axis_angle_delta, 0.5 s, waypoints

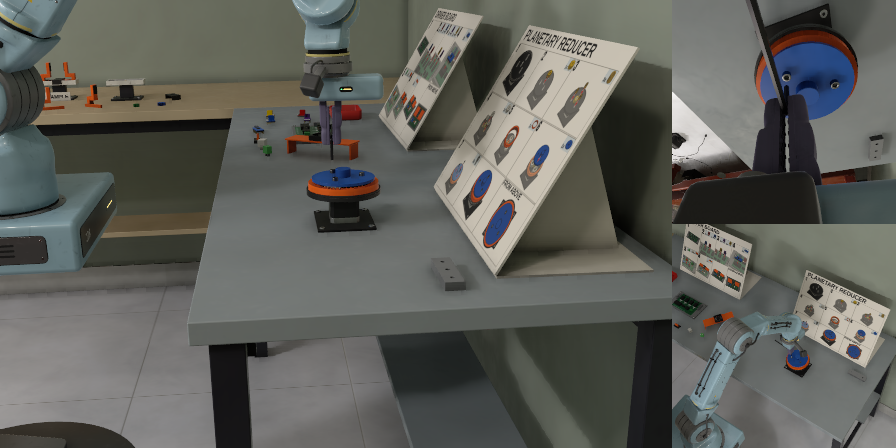R 557 -95 124, 1 -1 -100, 99 -10 1, 3. Camera 469 -1267 349, 8 95 -29, 100 -9 -2

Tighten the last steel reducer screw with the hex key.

position: 0.0 -0.2 -0.1; rotation: 0.00 0.00 1.00 55.5; gripper: 0.0
